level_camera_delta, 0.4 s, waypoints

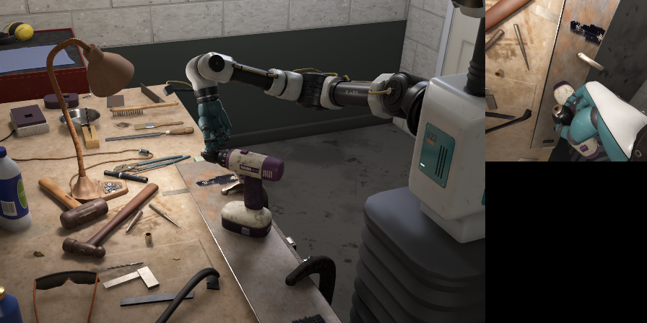R -74 681 1277, 9 48 -87, 24 84 49, 19, tips 15 23 124, 16 70 125, 7 45 63, -10 42 56, -22 42 51. Camera 1800, 1 48 88, 100 -1 0

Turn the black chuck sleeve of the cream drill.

R501501499502500499485t503524493i502476492m500500500r500500500l500500499
